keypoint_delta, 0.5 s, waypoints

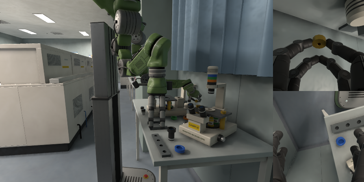R 73 189 512, 0 100 0, 14 0 99, 126, tips 18 -74 147, 18 74 147, -18 74 147, -18 -74 147. L 523 289 1218, 57 58 58, -68 -6 73, 19, tips 19 18 146, 18 -16 146, -18 -4 146, -18 7 146. Base. Camera 1195, 0 17 99, 100 2 0

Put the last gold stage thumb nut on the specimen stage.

R501500501 L397454412530462502509462523t500481492i500528486m500527483r500472483 B500500500
